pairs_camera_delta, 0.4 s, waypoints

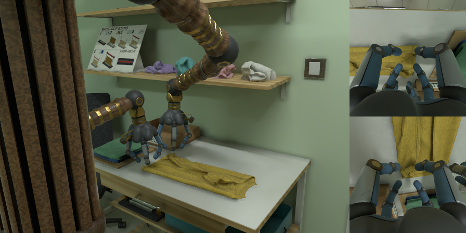R -7 139 1448, -2 98 20, -100 -2 -4, 60, tips 0 -41 179, 39 0 179, 0 39 179, -39 0 179. L -124 185 1344, 15 90 41, -98 19 -8, 55, tips 0 39 178, 36 0 177, 0 -36 177, -36 0 177. Base. Camera 617, -4 -96 -28

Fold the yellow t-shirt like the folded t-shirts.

R: position x=-17 y=+18 z=+24 rotation rx=-1.8 ry=-5.1 rz=+0.6 grip=-10 thumb thumb_x=+0 thumb_y=+4 thumb_z=-1 index index_x=-5 index_y=+0 index_z=-2 middle middle_x=+0 middle_y=-5 middle_z=-2 ring ring_x=+5 ring_y=+0 ring_z=-2 | L: position x=+1 y=+16 z=+6 rotation rx=-1.4 ry=+0.2 rz=+1.2 grip=-3 thumb thumb_x=+0 thumb_y=-2 thumb_z=+0 index index_x=-3 index_y=+0 index_z=+0 middle middle_x=+0 middle_y=+2 middle_z=+0 ring ring_x=+3 ring_y=+0 ring_z=+0 | base forward=+0 left=+0 turn_left=+0.0
